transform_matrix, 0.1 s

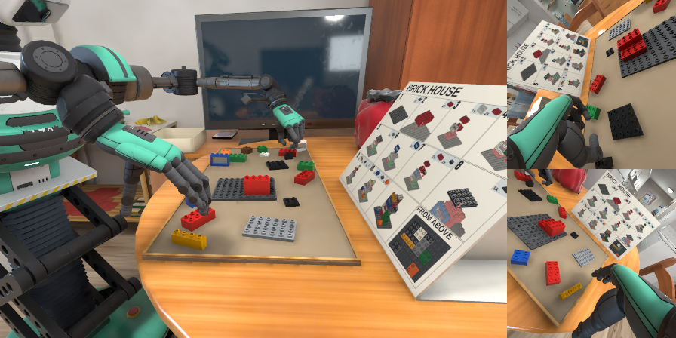R 499 -27 101, 0 1 -100, 82 57 0, 96, tips 15 -12 123, 21 106 124, 4 107 126, -13 107 122, -28 104 102. L 540 487 65, 8 12 -99, -79 61 1, 16, tips 17 -25 106, 17 -69 108, 6 -44 74, -10 -40 66, -21 -39 60. Base. Camera 778 -288 287, -40 85 -34, 91 42 -3
right matrix: -0.567 0.823 -0.004 0.499 0.823 0.567 0.006 -0.027 0.007 0.000 -1.000 0.101; gripper: 0.096; thumb: 0.015 -0.012 0.123; index: 0.021 0.106 0.124; middle: 0.004 0.107 0.126; ring: -0.013 0.107 0.122; little: -0.028 0.104 0.102
left matrix: -0.607 -0.790 0.082 0.540 -0.781 0.612 0.122 0.487 -0.147 0.011 -0.989 0.065; gripper: 0.016; thumb: 0.017 -0.025 0.106; index: 0.017 -0.069 0.108; middle: 0.006 -0.044 0.074; ring: -0.010 -0.040 0.066; little: -0.021 -0.039 0.060
base: 0.000 0.000 0.000

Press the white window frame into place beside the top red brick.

right matrix: -0.567 0.824 -0.007 0.499 0.824 0.567 0.003 -0.027 0.006 -0.004 -1.000 0.100
left matrix: -0.576 -0.812 0.099 0.539 -0.797 0.584 0.153 0.543 -0.182 0.010 -0.983 0.063; thumb: 0.017 -0.025 0.107
